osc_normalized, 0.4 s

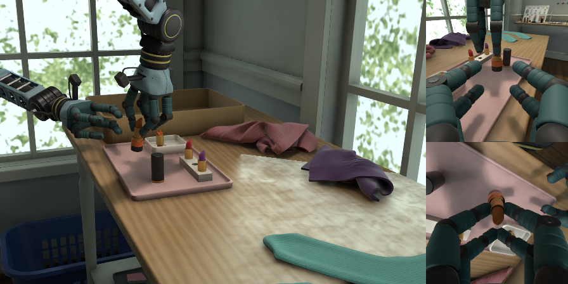R 448 -327 852, -4 21 -98, -14 97 21, 10, tips 19 -13 129, 19 14 130, -19 5 127, -19 -5 127. L 411 -234 841, 19 -98 -7, -98 -19 0, 37, tips 18 27 131, 19 -27 131, -19 -26 131, -19 26 131. Camera -101 -1163 1126, 63 72 -29, 75 -66 2

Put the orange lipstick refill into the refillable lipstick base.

[0.003, -0.008, -0.185, -0.142, -0.028, 0.000, 1.00, 0.000, -0.019, 0.013, 0.000, 0.022, 0.028, 0.000, 0.015, 0.018, 0.000, -0.018, 0.020, 0.000, 0.000, 0.000, 0.000, 0.000, 0.000, 0.33, 0.000, 0.000, 0.000, 0.000, 0.000, 0.000, 0.000, 0.000, 0.000, 0.000, 0.000, 0.000]
